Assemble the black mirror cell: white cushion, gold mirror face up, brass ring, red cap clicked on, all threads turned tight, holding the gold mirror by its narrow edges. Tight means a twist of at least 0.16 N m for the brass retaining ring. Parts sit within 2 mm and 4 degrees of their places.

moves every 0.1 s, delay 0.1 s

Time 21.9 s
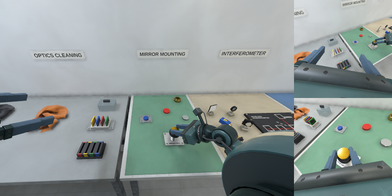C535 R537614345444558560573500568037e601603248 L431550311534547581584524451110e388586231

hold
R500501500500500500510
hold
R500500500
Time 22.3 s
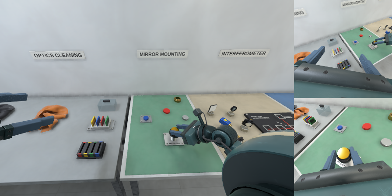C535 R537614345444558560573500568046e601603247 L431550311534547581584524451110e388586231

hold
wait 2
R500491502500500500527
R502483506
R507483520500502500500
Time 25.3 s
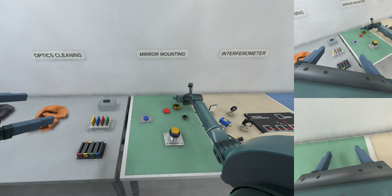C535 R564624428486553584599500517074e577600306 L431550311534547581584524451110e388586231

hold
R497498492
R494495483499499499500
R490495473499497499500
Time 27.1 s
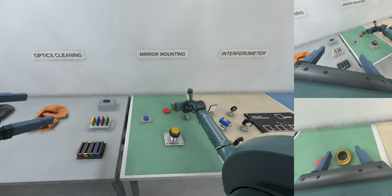C535 R556624408479555581597500525074e583608290 L431550311534547581584524451110e388586231

R499512498
R500508500
R500504500
hold
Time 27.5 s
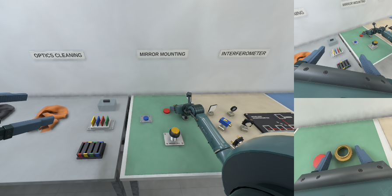C535 R555629407479555581597500525074e582609289 L431550311534547581584524451110e388586231

hold
hold
R500500500500500500472
hold
hold
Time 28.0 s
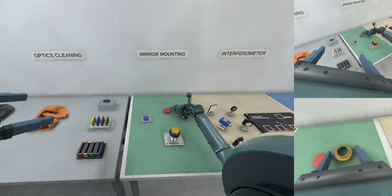C535 R555629407479555581597500525069e582609289 L431550311534547581584524451110e388586231

hold
hold
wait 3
R500493500500500500490
R500485499
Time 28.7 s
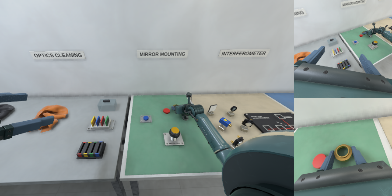C535 R555629407479555581597500525054e582609289 L431550311534547581584524451110e388586231

R498476492500497500500
R494472482500494500500
R491472469500490500500e519497483
R488476458500487500500
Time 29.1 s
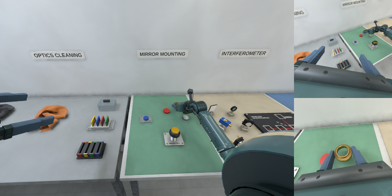C536 R550622401477556580596500528054e582608284 L426550308534547581584524451110e383586228

R485481451500485501500
R484484448500484501500
R484485447500483500500
R484486447500483500500
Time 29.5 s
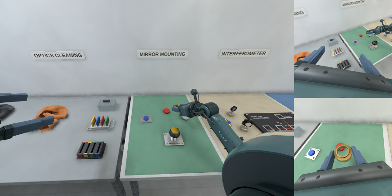C535 R548612383460555573588500548054e596606276 L431550311534547581584524451110e388586231

R484487448500484500500
R485488450500485500500
R487490454500487500500
R489494459500490501500
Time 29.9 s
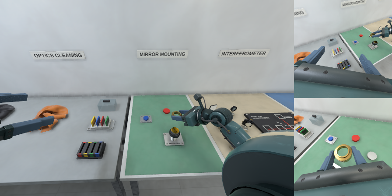C535 R542607361445556562574499567054e605601263 L431550311534547581584524451110e388586231

R491499467499492501500
R493503475500495500500
R496507485500497500500
R498509493
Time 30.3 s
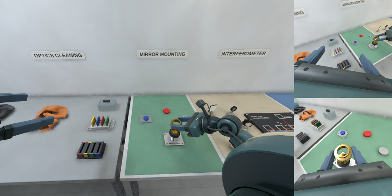C535 R538606348438556555566500575054e607599254 L431550311534547581584524451110e388586231

R500507498
R500504500
R500502500
hold
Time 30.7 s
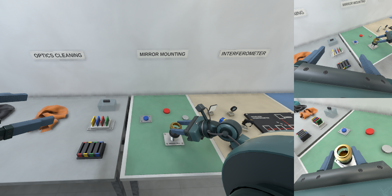C535 R537609345437556554565500576054e607599251 L431550311534547581584524451110e388586231

hold
hold
R500503500
R500506500
R501508499
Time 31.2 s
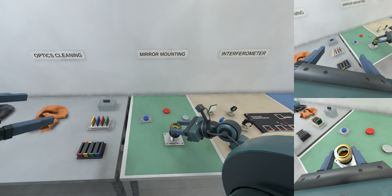C535 R537609345437556554565500576054e607599251 L431550311534547581584524451110e388586231

R501508499
R500507500
R500506500
R500504500
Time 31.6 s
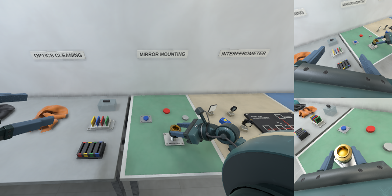C535 R537613345437556554565500576054e606600249 L431550311534547581584524451110e388586231

R500503500
hold
hold
R500500500
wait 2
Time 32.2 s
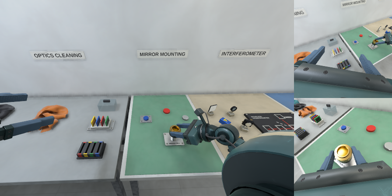C536 R533614342437555554565500576054e601600246 L427550308534547581584524451110e383587228

hold
R500500500500500500516
hold
hold
hold
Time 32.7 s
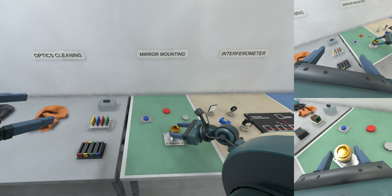C535 R537614345437555554565500576070e606600249 L431550311534547581584524451110e388586231

hold
R500500500498498497500
R500501500495496494500
R500501501493493491500
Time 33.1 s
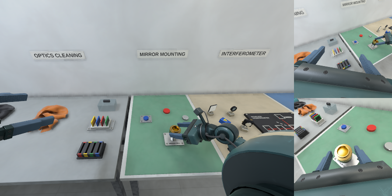C535 R537614344437557553564500577070e606599250 L431550311534547581584524451110e388586231

R499501500491491489500
R499501499491490488500
R500502499492490487500
R500501499492490487500
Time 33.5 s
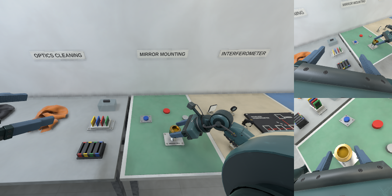C535 R537615344443574536553500585070e612594264 L431550311534547581584524451110e388586231

R500501499492490486500
R500502499493490486500
R500502499494490486500
R500501499494490486500
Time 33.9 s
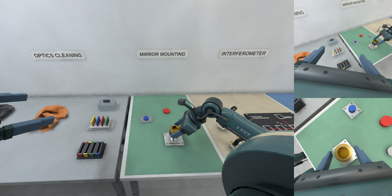C535 R537615344455587520540500592070e615585281 L431550311534547581584524451110e388586231

R501501499494490485500
R501501499495490485500
R501501500496490485500
R500501500497490485500
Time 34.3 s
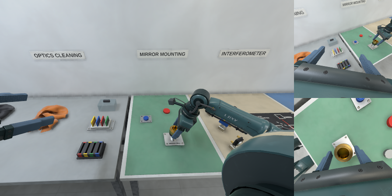C535 R538616344474596507527500596070e613578295 L431550311534547581584524451110e388586231

R500501500497490485500
R500501500498491487500
R501501500498493490500e488496516
R501501499499495493500e495491512
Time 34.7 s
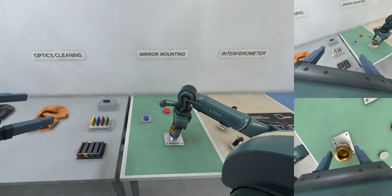C536 R534616341494600501513500599070e600580301 L427550308534547581584524451110e383586228

R501500500500497495500
hold
hold
Re501497501
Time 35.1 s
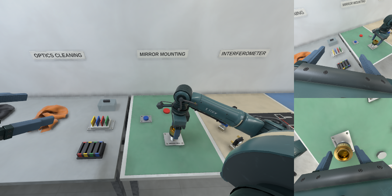C536 R534616341500600500510500600070e598578305 L426550308534547581584524451110e383586228

hold
hold
R501499500500500500481
R502498501e503493501
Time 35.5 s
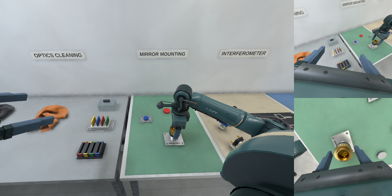C535 R538616344500600500510500600070e603577308 L431550311534547581584524451110e388586231

hold
hold
R500500500500500500495
R500500500500504500500
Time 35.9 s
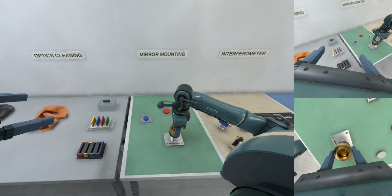C535 R539616344500600500510500600054e604576309 L431550311534547581584524451110e388586231

R500500500500523500500e501497501
R500500500500543500500
R500500500499552500500
R500500500499554500500e499499501
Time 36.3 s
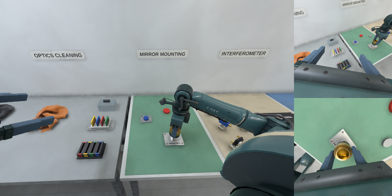C535 R539616344500600500549500587054e604575309 L431550311534547581584524451110e388586231

R500500500499555500500
R500500500499555500500
R500500500499555500500e500498501
R500500500500555500500
